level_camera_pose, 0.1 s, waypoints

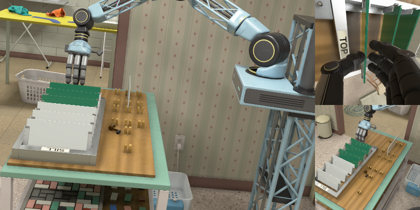R -291 537 1814, 2 88 -48, 6 -48 -88, 6, tips 0 -17 175, 30 12 178, 0 12 178, -30 12 178. Camera 679, 4 32 95, 99 -13 0
R427634704502588452506452412006t500500500i500500500m500500500r500500500

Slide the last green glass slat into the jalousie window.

R430627703502591458506458410028t500488500i500512500m500513500r500513500
